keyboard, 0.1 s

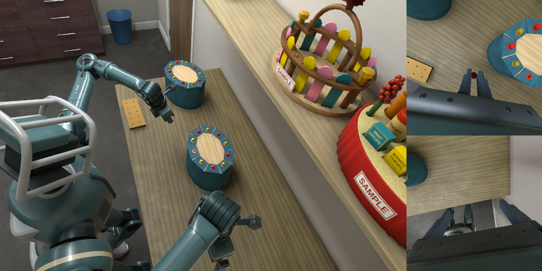R 65 667 182, 0 100 0, 33 0 -94, 110. L -87 862 754, 27 94 19, 57 0 -82, 13. Base. Camera 1080, 6 79 61, 100 -7 0

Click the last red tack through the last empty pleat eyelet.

L> d17 r1 s18 e2 x13
